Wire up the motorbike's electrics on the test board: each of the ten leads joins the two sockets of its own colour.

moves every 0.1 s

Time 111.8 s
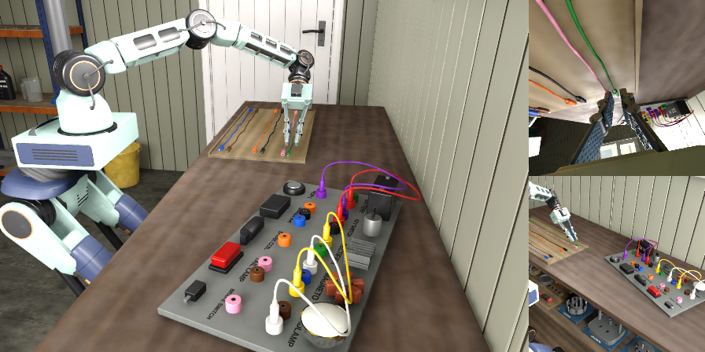C524 R524605547488569428599500484016e453530569

R500510497
R502507500
R504503500
R507500499
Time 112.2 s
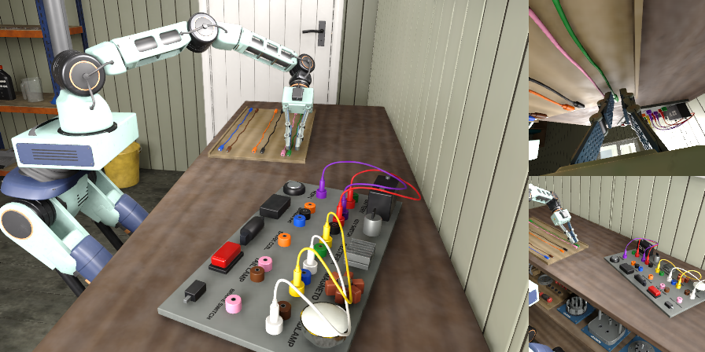C524 R525608546488569428599500484016e454532569

R510500498
R512500498
R512499498
R506494499
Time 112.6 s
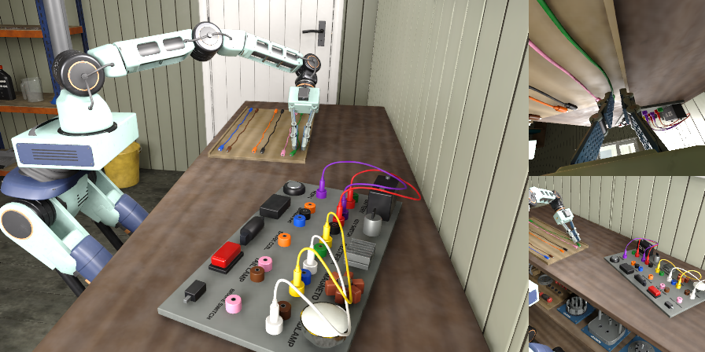C524 R530607545488569428599500484015e458538566

R500489502
R494486508
R490487513
R491491512
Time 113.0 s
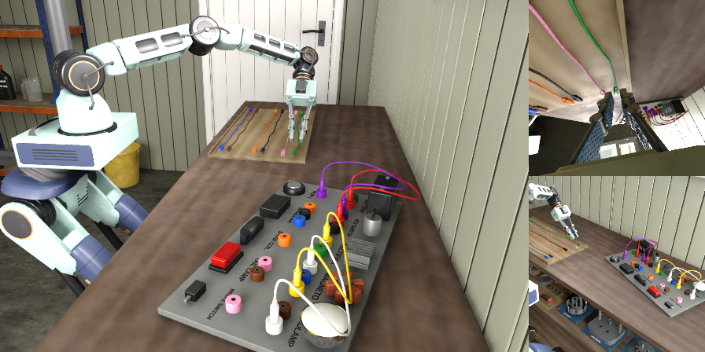C524 R527602549489569428599500484016e456534567

R494495508500500501500
R498498503
hold
hold
hold
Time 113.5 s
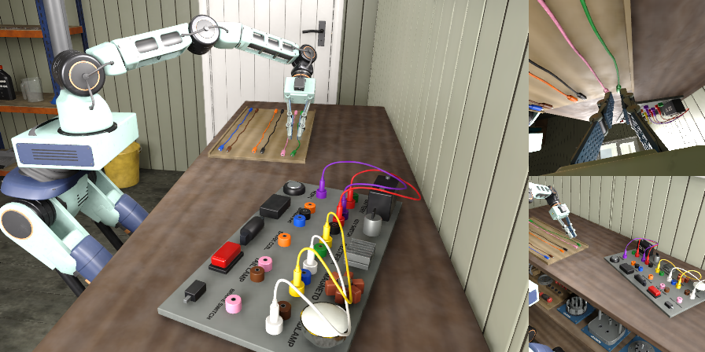C524 R526601550488569428599501484016e455533568

R499501496501501500500
R499502491503503499500
R498503483505507498500
R498504477506509498500
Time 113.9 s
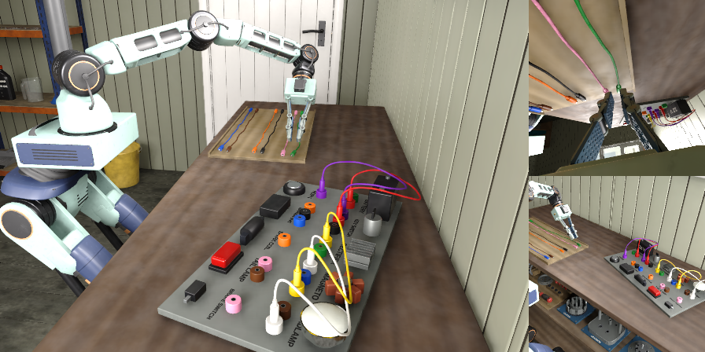C524 R526602546485572432598500479016e456530566

R498507477506508498500
R499509482505506498500
R499510490503504499500
R500510497
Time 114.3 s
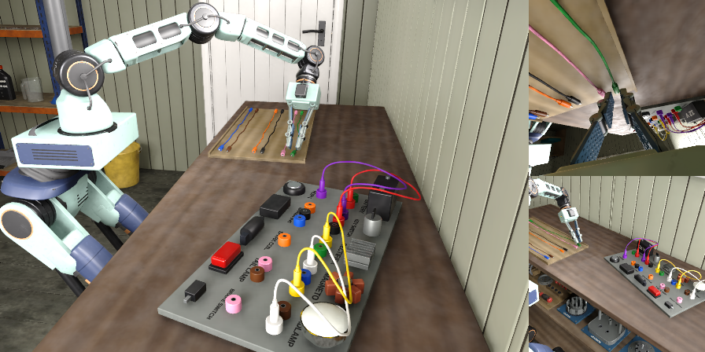C524 R525606538481577439595500469016e457525561

R500509501
R500507501
R500504500
hold
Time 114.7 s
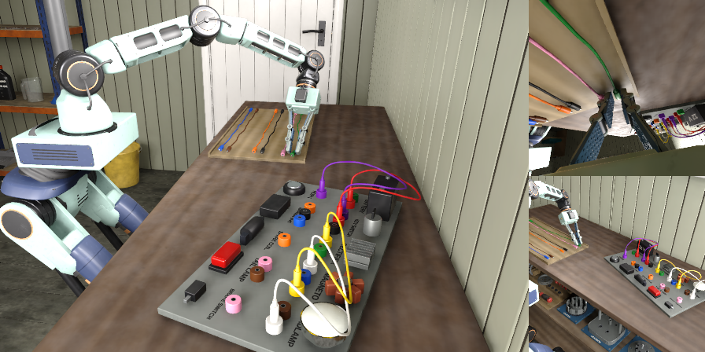C524 R525609539481577439595500469016e458527561

hold
R501501500500500500484
hold
hold
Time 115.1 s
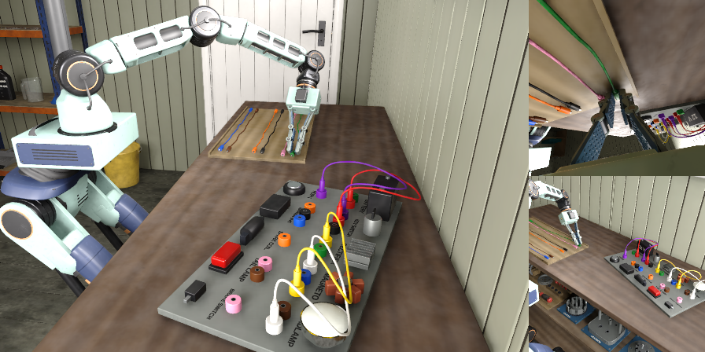C524 R525609539481577439595499469011e458527561

hold
hold
hold
R499498500501500500500
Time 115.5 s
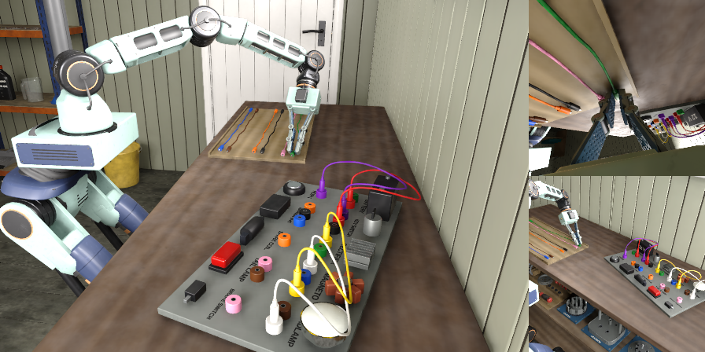C524 R525609539481577439595499469010e458527561

R499493499502500500500
R499483496503500499500
R498472492505501498500
R495463486508503497500
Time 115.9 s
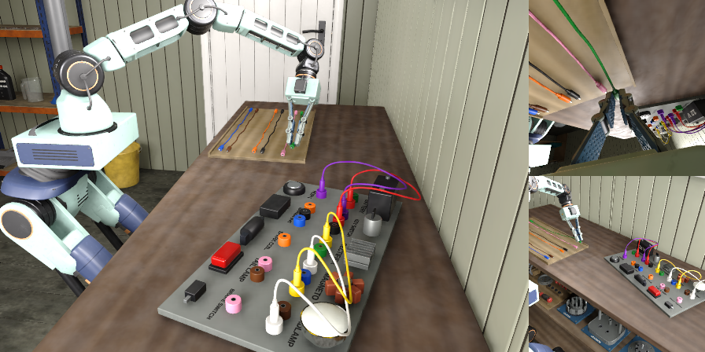C524 R524600536482581444595499469010e456519560

R493458478511505497500
R491455469513508496500e483451472
R489457462514510494500
R488463456514511493500
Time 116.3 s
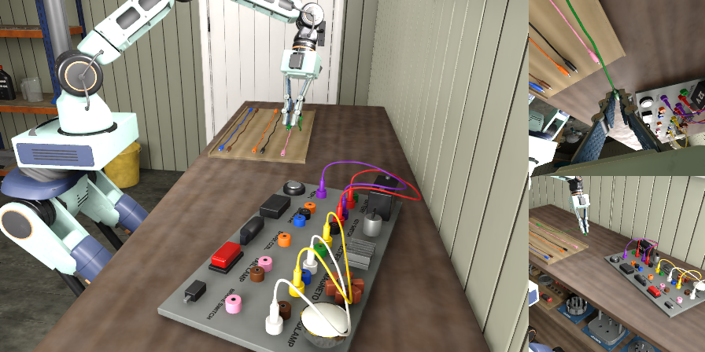C524 R520581522483592463590499457010e448497548

R487472449514511493500
R487482445514511493500
R487490442514511492500
R487495441513511491500
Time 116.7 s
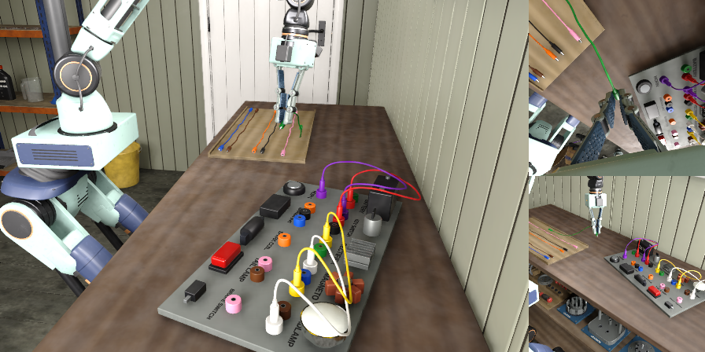C524 R514574497490599486582500443010e440483529

R487497440512511491500
R487497440511511490500e487489467
R488497440511511489500e489492467
R489497440511511489500e491496466
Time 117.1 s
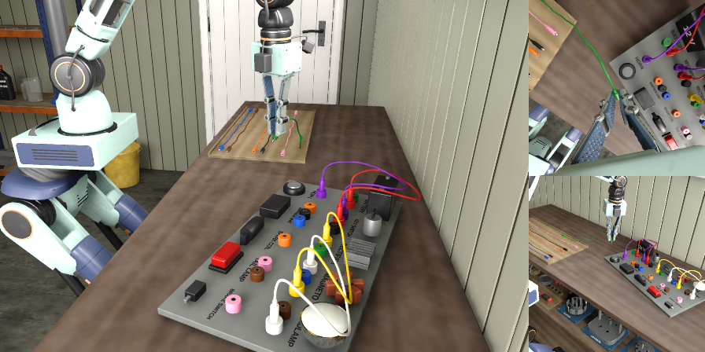C524 R509573474503600503573500431010e434477513

R489498439510511489500e494500464
R489499440510511488500e495502463
R490499441509510488500e496505463
R492499440509511487500e497509461
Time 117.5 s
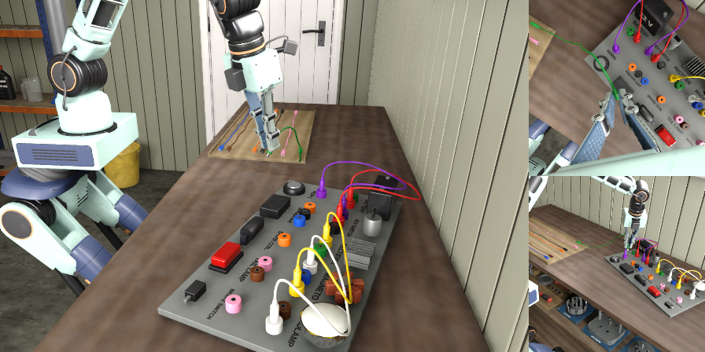C524 R504573445524596518559500419010e432478497

R495500440509511487500e498512459
R502500443508511486500e500516459
R514500447507511486500
R527500453506511486500
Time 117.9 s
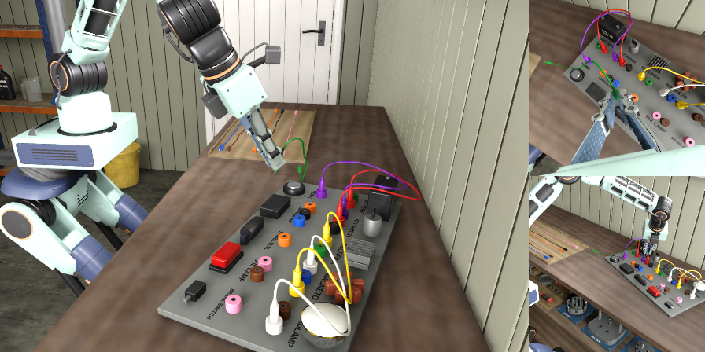C524 R507572420545586524545501411010e433486479

R538501460505510486500
R540510469505510486500
R533525477505511486500
R521536485504510487500
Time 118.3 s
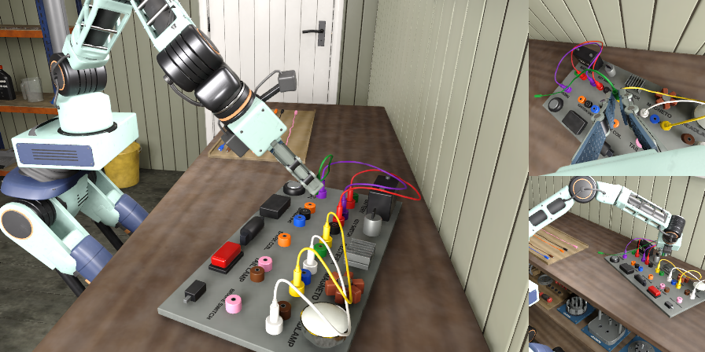C524 R522580408565573522532501405010e436498465

R510540492503509489500
R504535497501506493500
R501527501500503496500e503508495
R501518502
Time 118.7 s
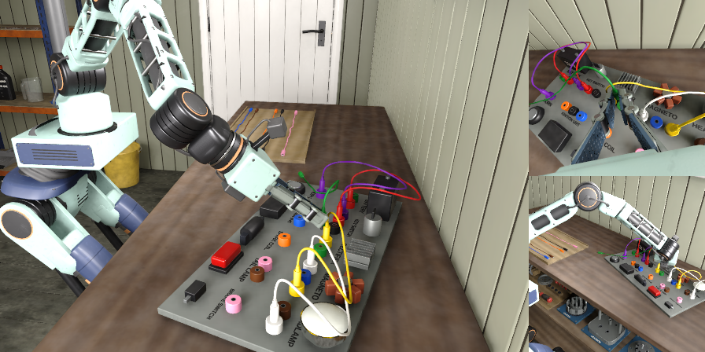C524 R524593406573565519525499403010e435504460

R501512502501501500500
R500508501
R500504500500500500500
hold
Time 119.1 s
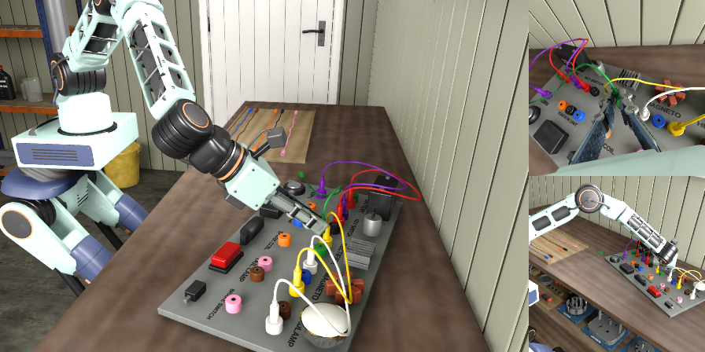C524 R524596406573565519525500403010e436505459

hold
R499503500
R498507499
R498510499501500499500
R499511499
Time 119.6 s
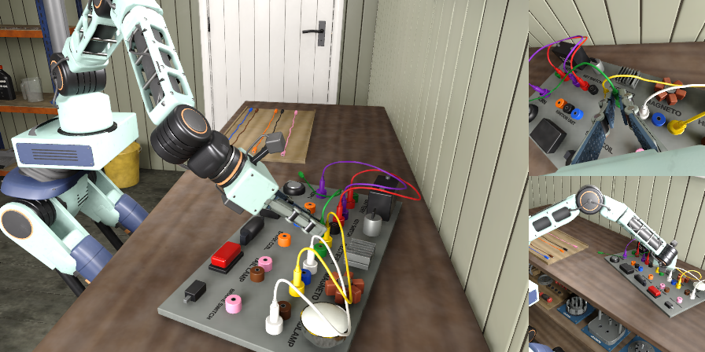C524 R523598406574565519525500403010e436507458

R499512500501500501500
R499512501500500502500
R498513501500500502500
R497517502500500503500
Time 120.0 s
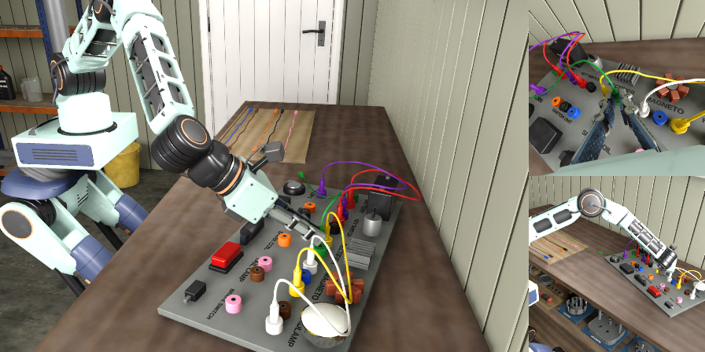C524 R523601406574565519525500403010e437509457

R496520502500500504500
R497517503501499504500
R496516503
R496515503
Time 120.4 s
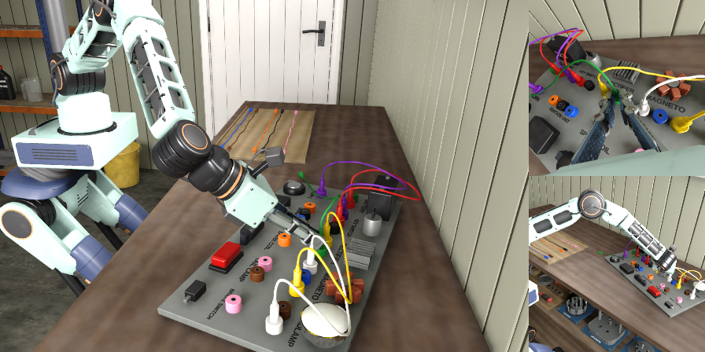C524 R523603406574565519525500403010e437510457

R497511502
R498506501501500502500
R499501501500500501500
R500497500500500500500
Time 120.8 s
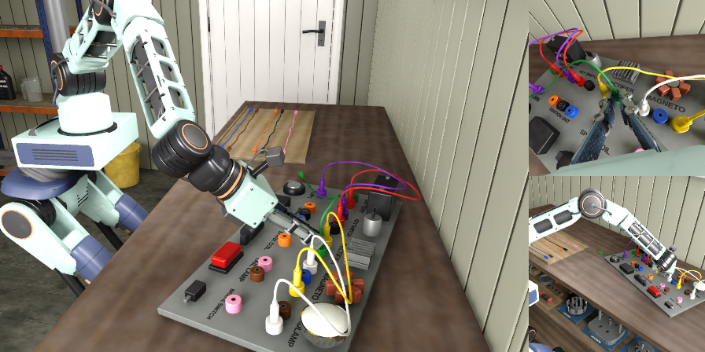C524 R523603406573565519524501403010e437509457

R500496500
R500496500500499499500
hold
hold
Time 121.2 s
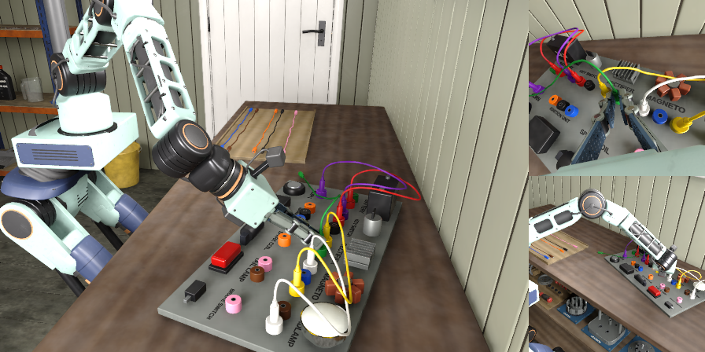C524 R523603406573565519525501403010e437509457

R500496500500500499510
R500496500500500499508
hold
hold
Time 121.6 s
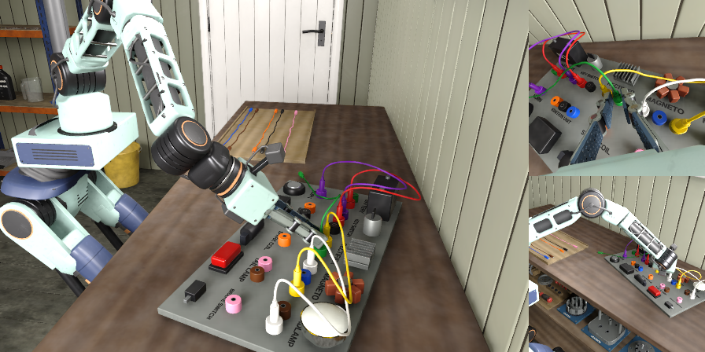C524 R523602405574565519525500403019e436509457

R499501500
R497496500
R494490500500501500500
R491481500500502501500
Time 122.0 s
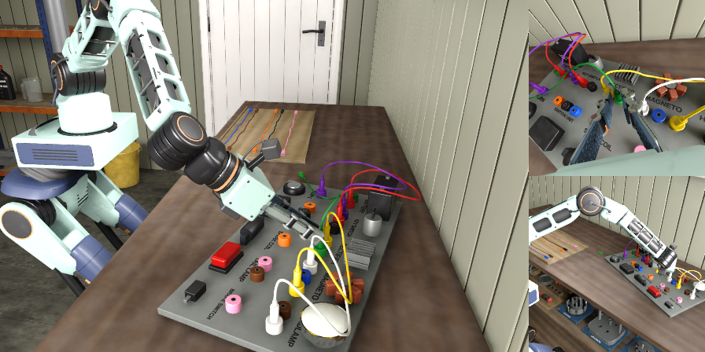C524 R522599406574565519524501403019e435507457

R489472502499503502500
R491465511498507507500
R495463522498512512500
R500466531499515515500e504460558
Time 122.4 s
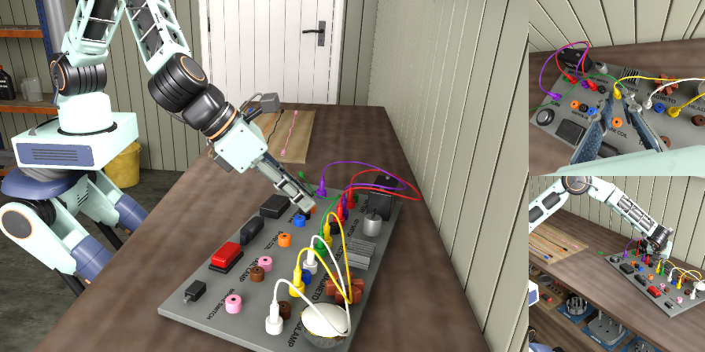C524 R518584412567574507511500401019e433492470

R503473533499517517500e507469560
R505481534500518518500e510480556
R505487534501518517500e514490551
R505494533503518517500
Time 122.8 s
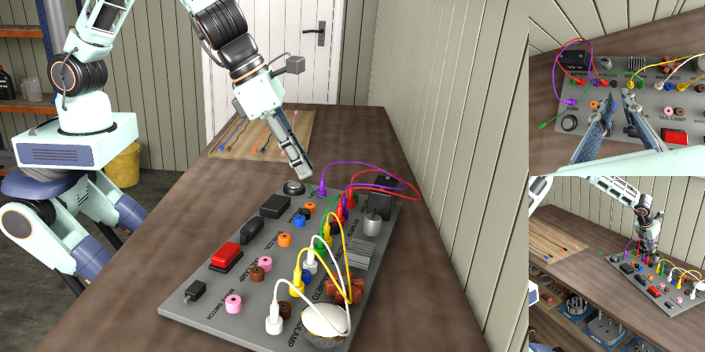C524 R520576426547588493484501401019e436482494

R506498533504518518500
R506500533505518517500
R506500532505519517500
R506500532506519516500
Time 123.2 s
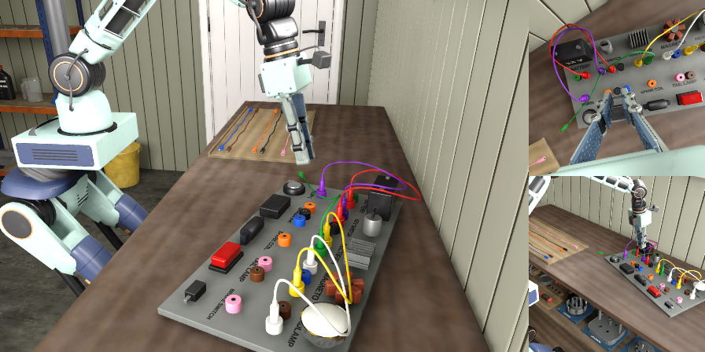C524 R522575440521597490457500410019e446487508

R507501532508518516500
R506500530510518515500
R506501530511518514500
R505501530512518513500
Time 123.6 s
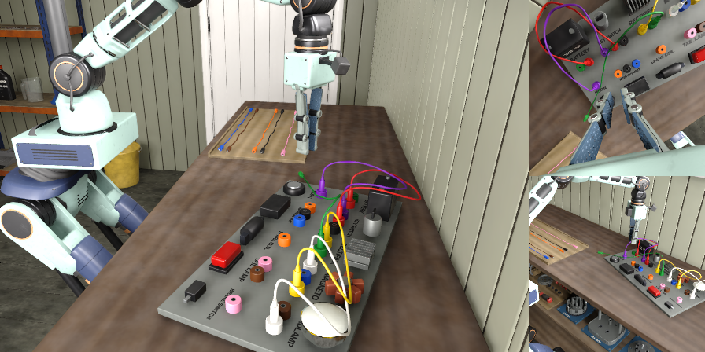C524 R525575454498600501434500425019e456498508

R504501530512518512500
R502502530513519511500
R501504530514519510500
R500507529515518509500
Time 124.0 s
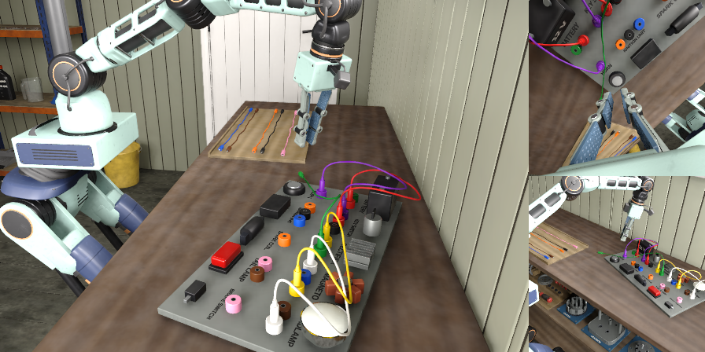C524 R526577467485596522416499446019e462510500

R500512529516518508500
R503518528516518507500
R506523525516518506500
R507530522516517504500e506519492
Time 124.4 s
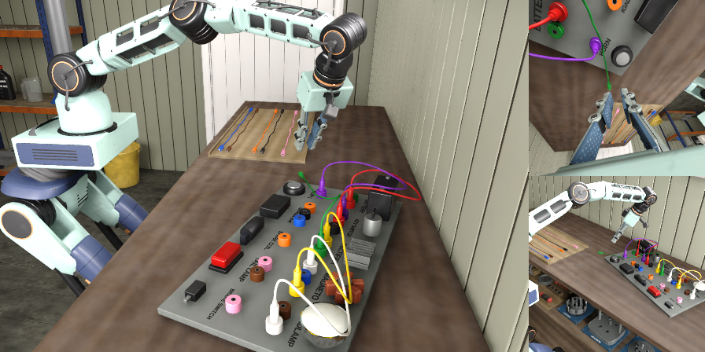C524 R527585479485586548405500470019e464518494

R507534520514515503500e505517495
R507533517511512502500e504514495
R506528512509510501500e503512497
R504520507506507500500e502508497
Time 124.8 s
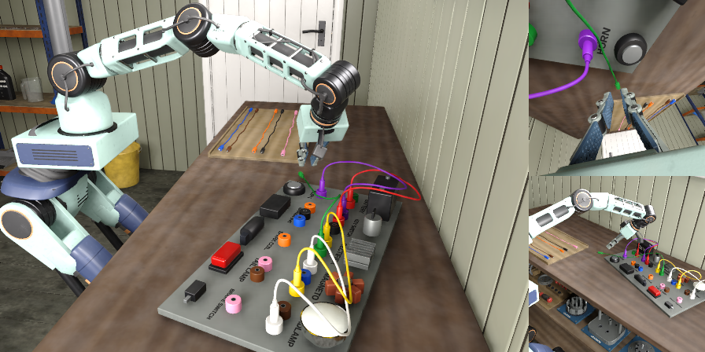C524 R530599485492577563401500487019e466524492

R502513504503504500500
R501505502
hold
R500499500500500500500
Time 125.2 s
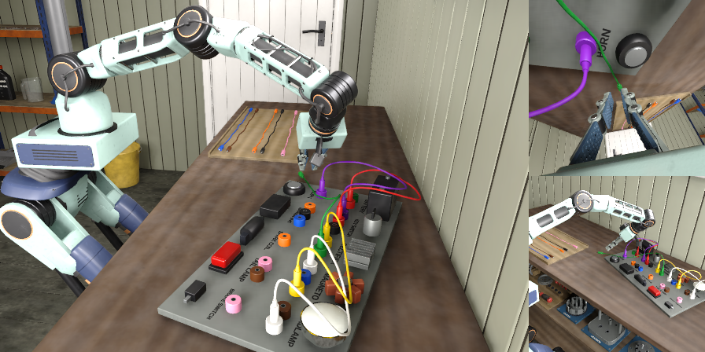C524 R530601486493576565401500489019e466526492

hold
R500500500
R499502504
R498504508
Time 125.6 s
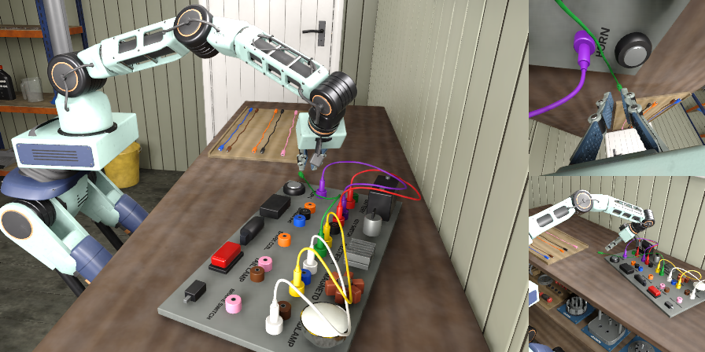C524 R530601487493576565401500490019e466525492

R496507516498500500500
R495511522
R495513522498499500500
R496513516498499500500
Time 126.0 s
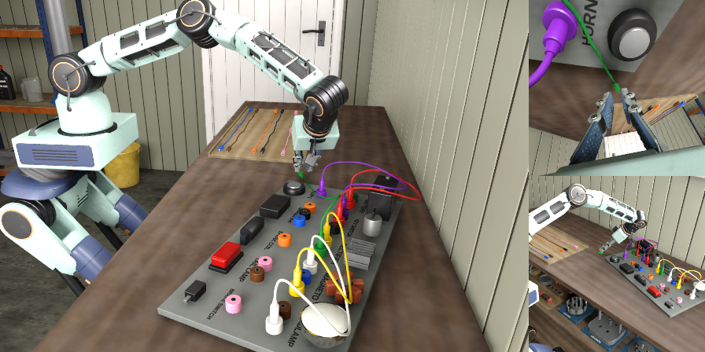C524 R528605495493577563401500489019e467521500

R497512509
R499510503
R500510499
R500508499
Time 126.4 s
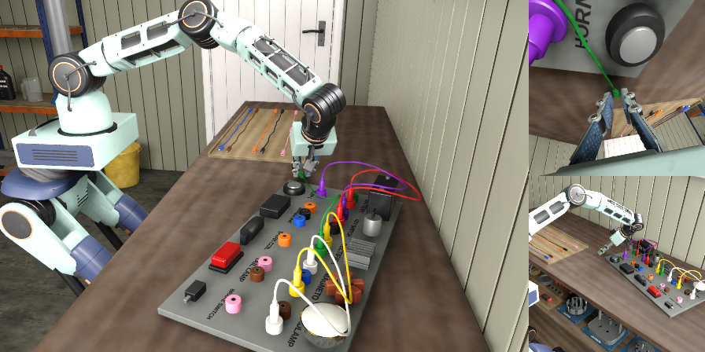C524 R527611497493578562401500489019e467521502

hold
R500501500
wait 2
R500500500
hold
R501499499
R501498499
hold
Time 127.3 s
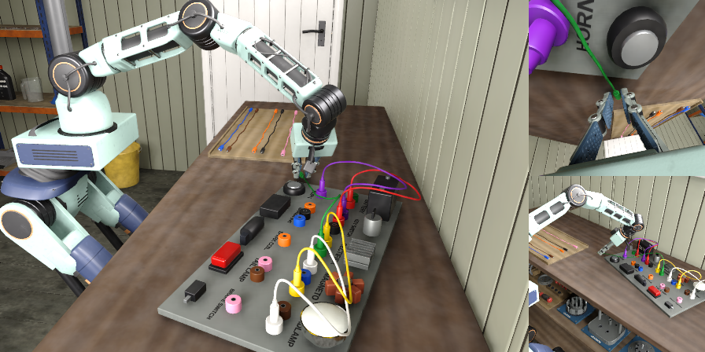C524 R528611497493578562401500489019e467522501

hold
hold
R500500500500500500481
hold
hold
